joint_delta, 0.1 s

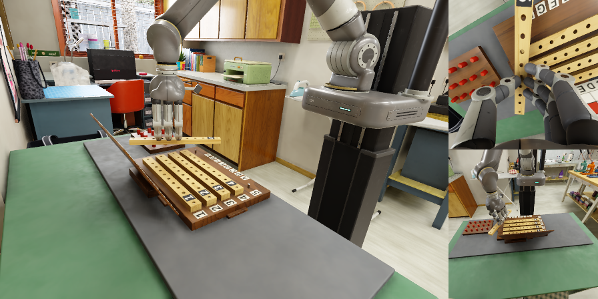R joints 13 39 -9 98 -5 51 -111, 598 -193 114, 0 0 -100, 32 95 0, 4, tips 0 -16 176, 30 11 178, 0 11 178, -30 11 178. Torso joints 845. Camera 817 528 362, -47 -80 -37, -87 49 6

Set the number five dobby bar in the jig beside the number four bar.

R468480479542524478594496t500522490i500490495m500489495r500489495
